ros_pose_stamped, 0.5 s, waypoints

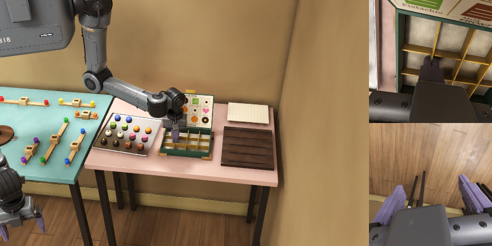R 575 -96 122, 0 0 -100, 0 -100 0, 94. L 186 485 27, 0 0 -100, 41 91 0, 1. Base. Camera 1431 151 1131, -75 23 -62, 29 96 0
right_pose: {position: {x: 0.5753, y: -0.0956, z: 0.1216}, orientation: {x: -1.000, y: 0.000, z: 0.000, w: 0.000}}
right_gripper: {position: 0.0940}
left_pose: {position: {x: 0.1859, y: 0.4849, z: 0.0267}, orientation: {x: 0.208, y: 0.978, z: 0.002, w: 0.000}}
left_gripper: {position: 0.0013}
base: {forward: 0.0000, left: 0.0000, turn_left: 0.000}

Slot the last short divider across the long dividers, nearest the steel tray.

right_pose: {position: {x: 0.5753, y: -0.0958, z: 0.1217}, orientation: {x: -1.000, y: 0.000, z: 0.000, w: 0.000}}
left_pose: {position: {x: 0.1860, y: 0.4849, z: 0.0257}, orientation: {x: 0.208, y: 0.978, z: 0.002, w: -0.001}}
left_gripper: {position: 0.0153}
